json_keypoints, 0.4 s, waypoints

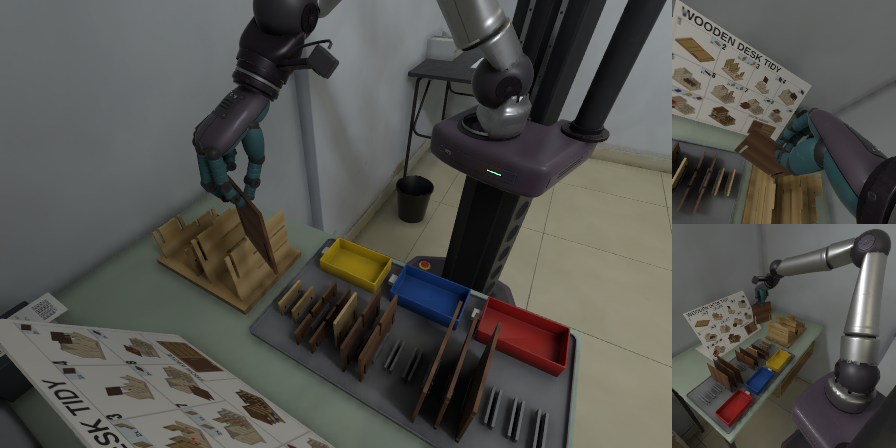R 649 -22 294, 4 2 -100, 100 7 4, 0, tips 15 40 123, 21 56 125, 4 54 123, -10 40 66, -21 39 60. Base. Camera 767 360 558, -44 -61 -66, -79 61 -5
{"arm": {"points": [644.2, -24.2, 413.4, 639.3, -22.7, 293.1, 659.3, -21.2, 294.0], "thumb": [15.4, 40.0, 123.4], "index": [21.3, 56.0, 124.9], "middle": [4.4, 54.1, 123.3], "ring": [-9.7, 40.3, 66.0], "little": [-20.8, 38.7, 59.6]}, "base": [0.0, 0.0, 0.000]}

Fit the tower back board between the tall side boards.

{"arm": {"points": [688.9, -126.3, 411.4, 684.5, -125.0, 291.1, 702.8, -116.9, 292.1], "thumb": [15.1, 53.3, 118.1], "index": [20.4, 51.1, 123.0], "middle": [3.9, 48.9, 120.7], "ring": [-9.8, 40.6, 66.0], "little": [-21.3, 38.7, 59.7]}, "base": [-0.1, 0.3, 0.000]}
